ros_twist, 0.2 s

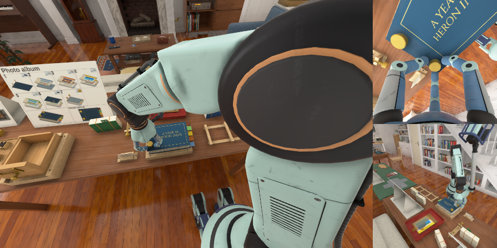R 320 309 921, 0 0 -100, -99 -15 0, 32, tips 0 -24 146, 21 12 146, -21 12 147. Base. Head -10 55. Camera 49 197 1421, 57 -10 -82, -17 -98 0

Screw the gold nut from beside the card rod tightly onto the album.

twist: {linear: {x: 0.000, y: 0.000, z: 0.000}, angular: {x: 0.00, y: 0.00, z: 1.57}}
gripper: {position: 0.023}
thumb: {thumb_x: 0.000, thumb_y: 0.023, thumb_z: 0.002}
index: {index_x: -0.017, index_y: -0.009, index_z: -0.004}
middle: {middle_x: 0.023, middle_y: -0.013, middle_z: -0.003}
cmd_vel: {linear: {x: 0.000, y: 0.000}, angular: {z: 0.00}}
head: {pan: 0.00, tilt: 0.00}
